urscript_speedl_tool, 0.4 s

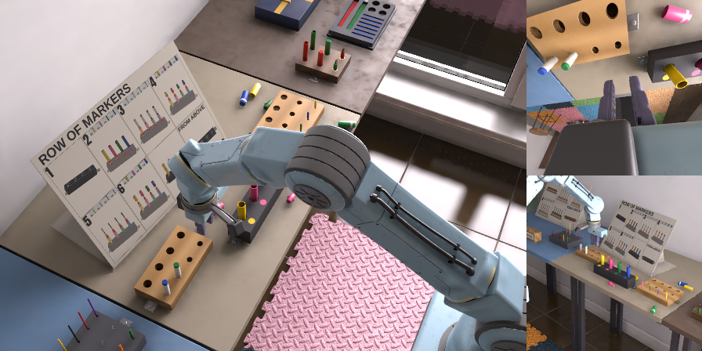R -117 1087 713, 0 100 0, 44 1 90, 20. Base. Camera 1207, 0 79 61, 100 0 0

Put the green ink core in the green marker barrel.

speedl(in_tool([0.043, -0.178, 0.029, 0.00, 0.01, 0.00]), a=5)
rq_move(184)
set_base([0.000, 0.000, 0.000])
